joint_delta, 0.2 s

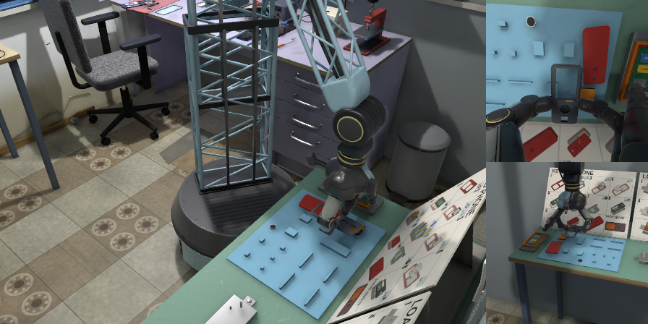R joints 12 75 24 84 132 -32 92, 772 51 64, -1 -1 -100, -58 82 0, 39, tips 0 -34 158, 30 114 166, 0 28 160, -30 111 168. Torso joints 790. Camera 1421 -356 798, -77 20 -61, 26 97 0

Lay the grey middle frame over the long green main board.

R462476478565487542566485t500502499i500502499m500497499r500500500
